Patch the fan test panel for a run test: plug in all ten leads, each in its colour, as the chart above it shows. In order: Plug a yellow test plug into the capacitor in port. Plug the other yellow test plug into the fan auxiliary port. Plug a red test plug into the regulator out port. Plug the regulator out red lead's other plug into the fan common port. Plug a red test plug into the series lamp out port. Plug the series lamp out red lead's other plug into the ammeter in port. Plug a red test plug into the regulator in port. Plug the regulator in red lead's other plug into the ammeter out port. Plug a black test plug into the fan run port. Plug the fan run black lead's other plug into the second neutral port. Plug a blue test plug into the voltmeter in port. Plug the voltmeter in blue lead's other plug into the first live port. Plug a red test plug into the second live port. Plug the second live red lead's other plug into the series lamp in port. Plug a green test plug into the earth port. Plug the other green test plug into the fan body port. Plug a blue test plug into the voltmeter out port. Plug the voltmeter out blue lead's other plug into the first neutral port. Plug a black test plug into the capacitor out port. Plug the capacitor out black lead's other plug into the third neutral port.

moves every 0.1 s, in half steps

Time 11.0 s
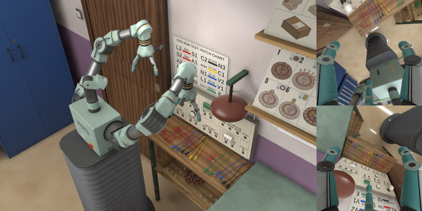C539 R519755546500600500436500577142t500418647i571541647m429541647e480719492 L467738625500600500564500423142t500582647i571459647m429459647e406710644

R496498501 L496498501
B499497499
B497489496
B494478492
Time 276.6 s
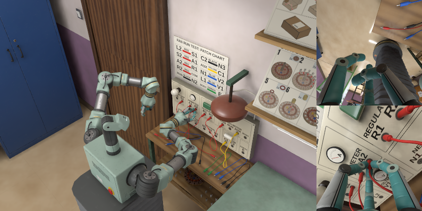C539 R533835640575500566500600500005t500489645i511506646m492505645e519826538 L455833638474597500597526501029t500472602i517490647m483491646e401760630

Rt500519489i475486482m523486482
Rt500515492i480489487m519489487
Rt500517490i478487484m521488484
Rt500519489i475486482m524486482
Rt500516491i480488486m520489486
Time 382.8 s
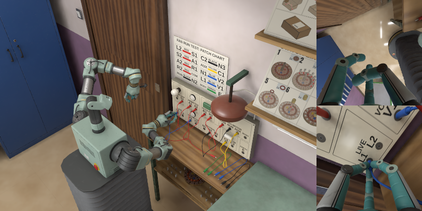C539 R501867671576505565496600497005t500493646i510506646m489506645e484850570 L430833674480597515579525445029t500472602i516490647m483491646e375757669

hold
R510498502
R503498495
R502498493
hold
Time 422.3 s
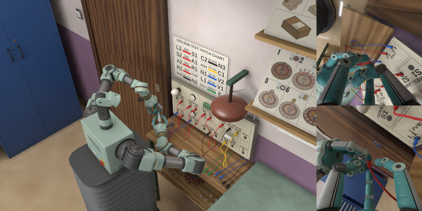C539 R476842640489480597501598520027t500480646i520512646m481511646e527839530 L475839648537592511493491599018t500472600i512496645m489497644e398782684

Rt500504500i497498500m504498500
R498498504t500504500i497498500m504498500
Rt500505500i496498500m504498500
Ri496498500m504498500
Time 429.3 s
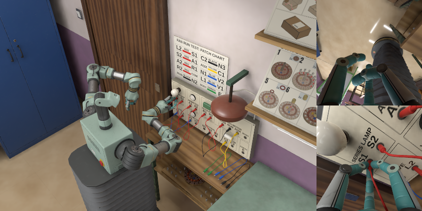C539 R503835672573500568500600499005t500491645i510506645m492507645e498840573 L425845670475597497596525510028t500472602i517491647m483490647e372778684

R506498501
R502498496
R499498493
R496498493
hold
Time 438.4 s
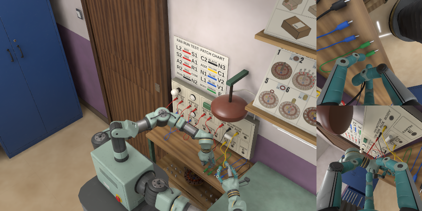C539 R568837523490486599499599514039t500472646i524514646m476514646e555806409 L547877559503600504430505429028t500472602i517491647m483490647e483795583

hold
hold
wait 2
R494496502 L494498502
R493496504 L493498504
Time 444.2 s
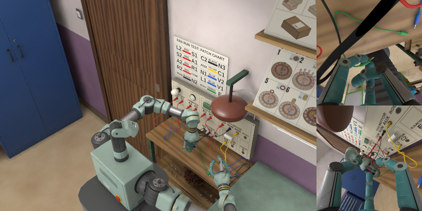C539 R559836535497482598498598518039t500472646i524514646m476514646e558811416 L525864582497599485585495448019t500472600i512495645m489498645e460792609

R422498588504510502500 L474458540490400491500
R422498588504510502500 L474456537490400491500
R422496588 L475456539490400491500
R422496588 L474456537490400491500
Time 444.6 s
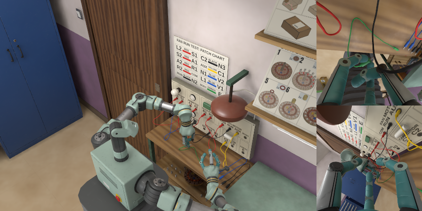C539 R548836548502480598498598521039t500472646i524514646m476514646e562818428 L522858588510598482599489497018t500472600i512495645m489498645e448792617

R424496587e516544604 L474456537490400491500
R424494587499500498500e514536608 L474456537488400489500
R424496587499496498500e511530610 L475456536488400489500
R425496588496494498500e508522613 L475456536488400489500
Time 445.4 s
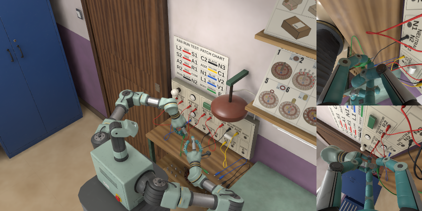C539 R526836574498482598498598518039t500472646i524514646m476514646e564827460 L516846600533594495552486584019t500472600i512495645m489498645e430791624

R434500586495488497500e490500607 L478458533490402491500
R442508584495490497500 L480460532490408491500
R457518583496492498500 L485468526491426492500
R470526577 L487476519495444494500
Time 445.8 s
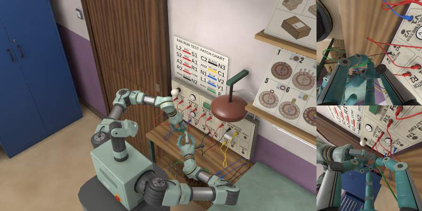C539 R517837587492485598499599515039t500472646i524514646m476514646e562828475 L513840605537593507507489599018t500472600i512495645m489498645e426790625

R481528562497498500500 L493484511497466497500
R489524546
R495514528
hold
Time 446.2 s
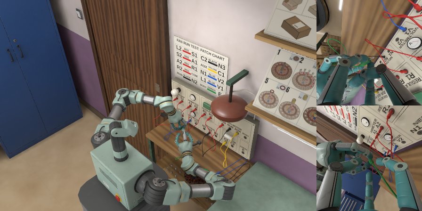C539 R515841596491486599499599514039t500472646i524514646m476514646e559830482 L513839607537592512493490599019t500472600i512495645m489498645e426789625

L497496497
hold
hold
hold
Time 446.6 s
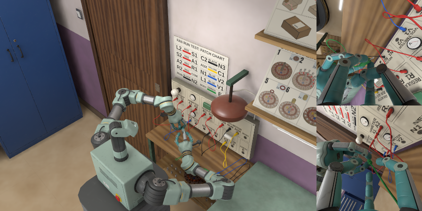C539 R515841596491486599499599514039t500472646i524514646m476514646e559831483 L512838607537592512492490599018t500472600i512495645m489498645e426789625

hold
hold
R499496496 L500498497
R501496494 L501498494
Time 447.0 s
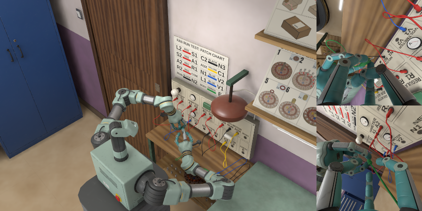C539 R514841596491486599499599514039t500472646i524514646m476514646e559831483 L512838607537592512492490599019t500472600i512495645m489498645e426789625

hold
hold
hold
hold
hold
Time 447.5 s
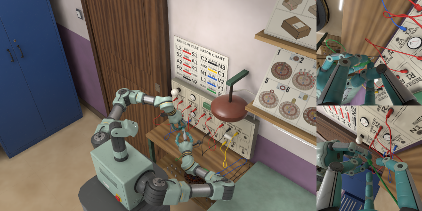C539 R515841596491486599499599514039t500472646i524514646m476514646e559831483 L513839606537592512492490599019t500472600i512495645m489498645e426789625

hold
R500498500500496497500t500505500i497498500m504497500
R501498504502490493500
R502496512505482488500t500505500i497498500m504497500
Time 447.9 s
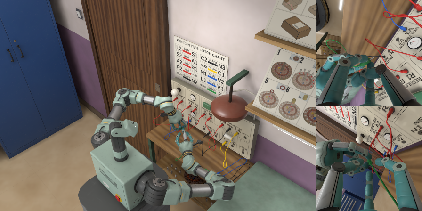C539 R515841596488486598500599514032t500477646i521512646m479512647e559830483 L513839606537592512492490599018t500472600i512495645m489498645e426789625

R504496517506476482500t500505500i497498500m504498500
R504496520506472479500t500505500i497498500m504498500e506476513
R504498520506474479500t500505500i497498500m504498500e506472516
R502500514504478483500t500505500i497498500m504498500e504476517
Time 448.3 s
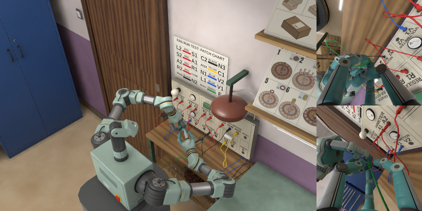C539 R515841600474484595507598519022t500483646i518510646m484510647e560827484 L513839606537592512492490599019t500472600i512495645m489498645e426789625

R502500509501486489500t500505500i496498500m504497500e502484514 L499496498
R500500503t500505500m504497500
R500498500500496497500t500505500i496498500m504497500
Rt500505500i496498500m505498500
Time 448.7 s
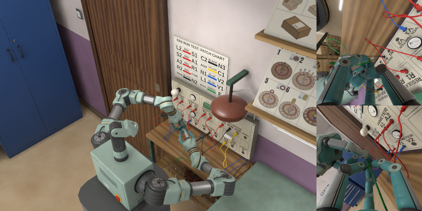C539 R515842600469485594510598519011t500489647i514508646m488507647e560825485 L513839607537592512492490599018t500472600i512495645m490499645e426789625

Rt500499500m505498500
Ri496498500m501500499
Rt500507497i494497497m507496496
Rt500516492i484491489m518490488
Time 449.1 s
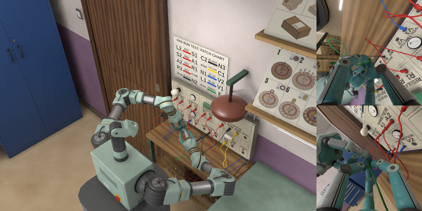C539 R515842601469484594510598520008t500490646i512506646m489506647e560825485 L513839607537592512492490599018t500472600i512495645m490499645e426789625

Rt500518490i480489486m522488485
Rt500516491
hold
hold
Ri481490488
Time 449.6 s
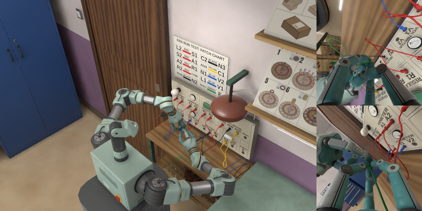C539 R515841601469484594510598520006t500491646i511506646m490505646e560825485 L513839607537592512492490599018t500472600i512495645m490499645e426789625

hold
Li507496500m493496499
Li508495499m492495499
Li508496499m492495499
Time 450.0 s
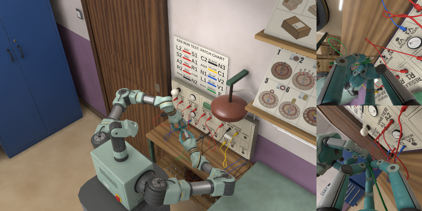C539 R515842601469484594510598520006t500491646i511506646m490506646e560825485 L513839607537592512492490599026t500472600i517491644m485495643e426789625

Li504497500m493494501
Lt500500501i500499502m498496502
Li498500503m501498503
Lt500500502i497501502
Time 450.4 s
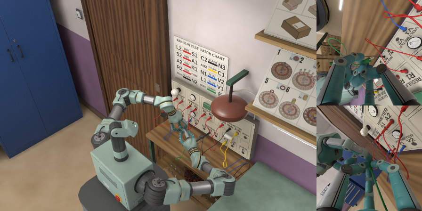C539 R515842601469484594510598520006t500491646i511506646m490506646e560825485 L513838607537592512492490599031t500472601i519490646m481491646e426789625

Lm502500501
hold
hold
Ri481490488m522489486 L497486505
R499492498 L493474514m501500500
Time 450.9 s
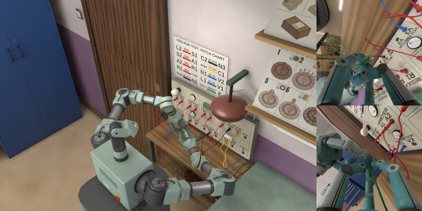C539 R515842601469484594510598520006t500491646i511506646m490506646e560825485 L513838607536592512492490599029t500472602i517491646m483491646e426789625

R500478503501506502500 L485458526499506498500
R502458509501514504500 L478454533500516500500
R507426518502526509500e496500508 L473460533500526500500
R510400525502536512500e497486521 L472472529498534501500
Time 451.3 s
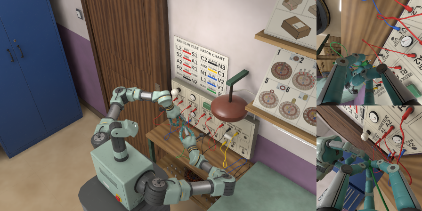C539 R516836602476483596509598519006t500492646i511507646m490506646e560825485 L510832612538592509500490600029t500472602i517491646m481492647e422786626

R517374533503544513500e496466539 L471486521500540503500
R522352539504552515500t500517490i478489485m524487482e493444563 L466498518499544506500m506496499
R518350540503552516500t500518489i472487480m528484478e487436576 L467502517499550506500m506494500
R515350537503550516500t500519488i470487478m527481476e481436581 L467502517499552506500m500497501
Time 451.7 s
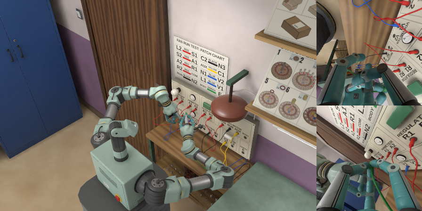C539 R520815608502480598506598520005t500493645i513506646m492508646e560819492 L505831614537593500523491597027t500472602i517491646m487490646e415786627

R511362529506540513500m527481477e479442572 L469500516501554504500m497499501
R508376519510528509500t500516490i472490481m524483480e484454552 L467500517502554506500
R505388509515516503500t500514492i474492484m522484483 L466498515505554506500m498501500
R501396502518508500500t500512493i476493486m520486485 L467498514506554508500
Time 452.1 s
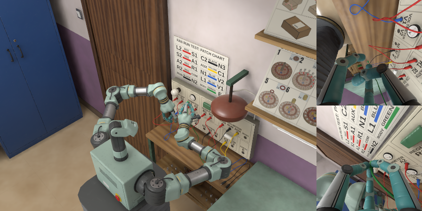C539 R522796612517476596505597524005t500493645i513506646m491508646e557811501 L500832617533594491549491587028t500472602i517491646m484490646e412786627

R502406499519504497500 L469498516506554508500
R500416497516502497500i476493486 L469498516508554509500
R504438489513500497500 L469500516509552511500
R511468475509502498500 L469498516509552511500
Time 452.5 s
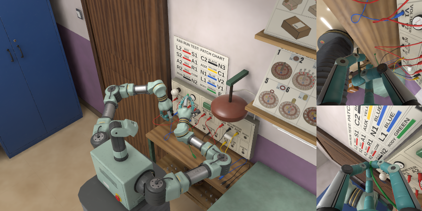C539 R523785612518468593506595531006t500493645i511509646m490506646e557807503 L495832620525596487571491570028t500472602i517491646m484490646e410784627

R526508453503504500500 L467498514510554512500
R542544429497508503500t501512493i479490486m523489484 L469498513509554514500
R555570410493510504500 L469498513510554515500
R561584398490512503500i480488487m525491484e534544399 L469498513511554514500
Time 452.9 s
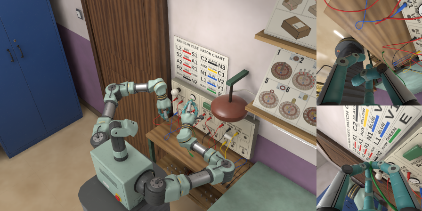C539 R529791602521469593507595530006t500493645i510510646m489505646e560811495 L491832622515598485588494548028t500472602i517491646m484490646e411781627

R564592392490514503500e531542391 L469498516513554515500
R564594390488514502500e526542385 L467498514513554515500
R567594390490514503500e520542380 L467498514511554517500
R567594390488514502500t500513492i479488485m526491482 L467498514513554518500
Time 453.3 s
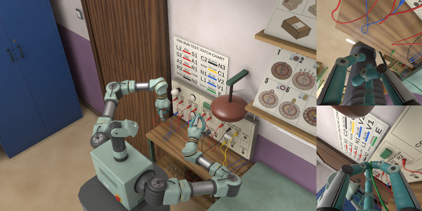C539 R539805586528475593507597524006t500493645i510509646m490505646e565817478 L486833625504599489598499522028t500472602i517491646m484490646e413777626

R571590389488516505500m527491482 L469498516513554518500
R577586386485522507500t500513493i479487485m527492482 L467498514513556518500
R589578385482530510500 L467498514511556517500
R602568384477542514500e500506396 L467498514511556517500
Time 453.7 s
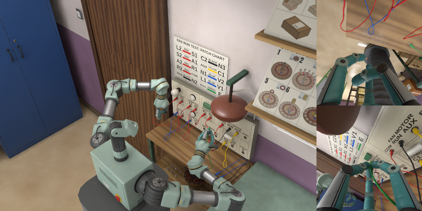C539 R551818570539483590506599515006t500493645i511509646m490506646e566822460 L481833627492600495600507493028t500472602i517491646m484490646e414773624

R615558391474550516500t500512494i480488487m525492484e499494418 L467500514511556517500
R628552404471556519500t500513493i478488485m526491482 L466500515511556517500
R636544432473554517500t500515491i475487482m528489479 L466500515511556514500
R637538467476548518500t500517489i472486479m530487476 L466500515510556512500
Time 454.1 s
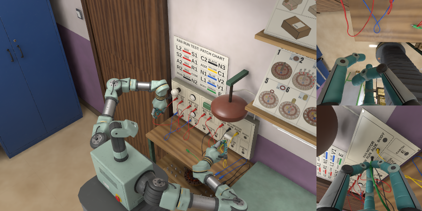C539 R571827556563500578500600501005t500493645i512508646m491507646e566821448 L476833630485599504593516466028t500472602i517491646m484490646e414769623

R628534503482538513500t500518488i471485478m531487475 L466500515510556512500
R611532533488526510500t500517489i471485479 L467500514510554512500
R588528544i472486480 L471498511509548511500
R563522541 L476498509506538508500
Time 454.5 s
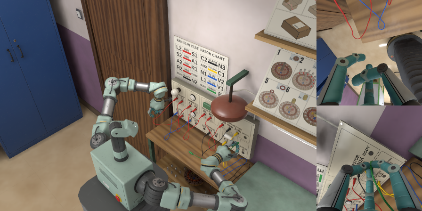C539 R588833560573508568494600495005t500494645i512508646m491507646e566820452 L471833632481597514579523443028t500472602i517491646m484490646e412766623

R540514529 L481498505504526505500
R520506517t501514492i475487483m529489479 L488498502503514503500
Rt501510495i479490488m525492484
Ri479490487
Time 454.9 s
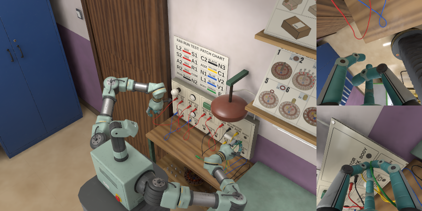C539 R592834563573508568494600494006t500493645i513508646m492508646e566820455 L470833633481597517574525437028t500472602i517491646m484490646e411765622

Rt501510494i476489485
Rt501510494m524491484
hold
Rt501510494i475491484m524490484
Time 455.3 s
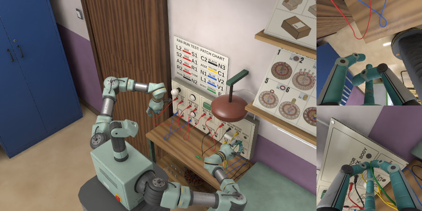C539 R592834563573508568494600494006t500493645i513507646m492508646e566820455 L470833633481597517573526437028t500472602i517491646m484490646e411765622

hold
hold
hold
hold
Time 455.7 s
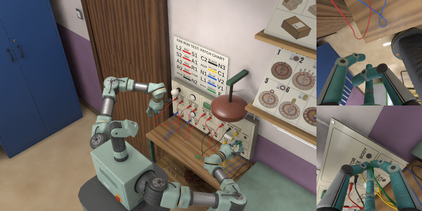C539 R592834563573508568494600494006t500493645i513507646m492508646e566820455 L470833633481597517574526437028t500472602i517491646m484490646e411765622

hold
Rt501510495i474492484m523489484
hold
R500498500502500496500
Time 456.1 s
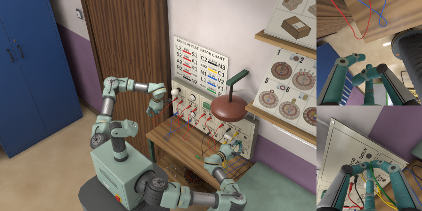C539 R592834563573508568494600494006t500493646i512508646m491508646e566820455 L470833633481597517574526437028t500472602i517491646m484490646e411765622

R503498503506500492500t501510495
R506500508511498488500t501510495e496512511
R509502511517498483500t501510495e495520512
R510502512519496479500t501510495i474492483
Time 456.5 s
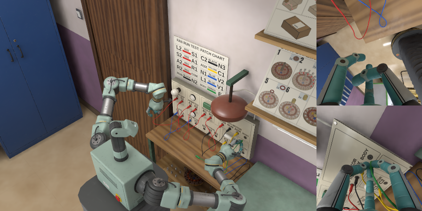C539 R593834565573500568500600500006t500493646i512508646m491508646e566822456 L470833633481597517574526437028t500472602i517491646m484490646e411765622

R511502514519496479500t501509495
R513502515516496482500t501509495
R513502515511496485500t501509495
R516500516508498491500t501509495
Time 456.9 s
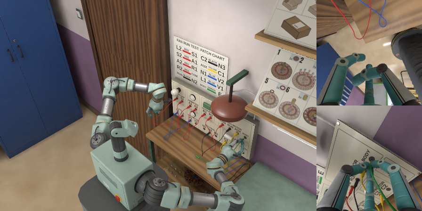C539 R595835567571488569509599508006t500493646i512508646m491507646e565825458 L470833633481597517574526437028t500472602i517491646m484490646e411765622

R516498516t502509495i474492483
R518496516t502509495
R524496519t502512493i472491481m526489481
R526496522t502514492i471490481m529488479
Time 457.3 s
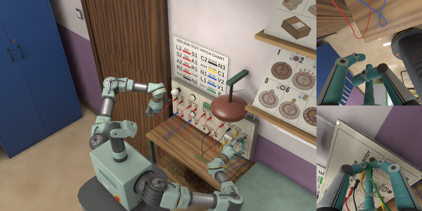C539 R596834568570486570510599510005t500491646i511507644m491504645e564826460 L469833633481597517574525437028t500472602i517491646m484490646e411765622

R529498525t500522486i474485482m527485480
R528498524i475485482
R528500524i475486483
R522500521t500521486
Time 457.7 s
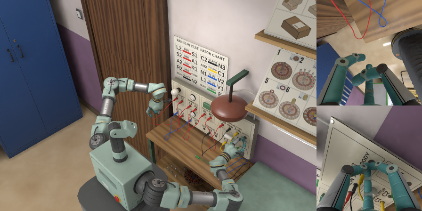C539 R600835572571486569510599509000t500495644i506503642m492499643e564826463 L470834634481597517573526437028t500472602i517491646m484490646e411765622

Ri481489486m525491482
Rt500499502i505502505m501505503
Rt500500502i503501505m502504503
Rt500502501i501501503m504503502
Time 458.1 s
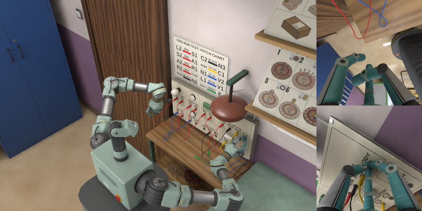C539 R600834572571486569510599510002t500494647i509505646m491503647e565825463 L469833633481597517574525437028t500472602i517491646m484490646e411765622

Ri497499501m506500500
Ri495498500
Ri495497500
Rt500506498i495497497m508496496
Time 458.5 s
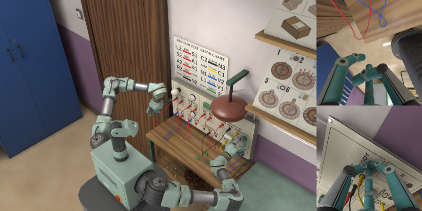C539 R601835572571486569510599509000t500494648i507504648m492503648e564825463 L470834633481597517573526437028t500472602i517491646m484490646e411765622

hold
Rt500505498m508497496
hold
hold
Rt500504497
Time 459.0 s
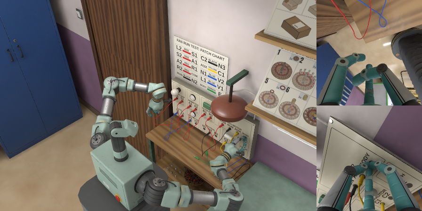C539 R601834572571486569510599510000t500494648i507505647m492504648e565825463 L470833633481597517574525437028t500472602i517491646m484490646e411765622

Rm507497496
Ri495497497m508497496
Rm507497496 L500498497
R490496491t500497499i501500499m501501498 L511504488499500498500
R479496481t500485500i511506500m490507499 L526510478496500495500
R458496462500498500500t500483499i517509500m483511499 L552524457492500491500
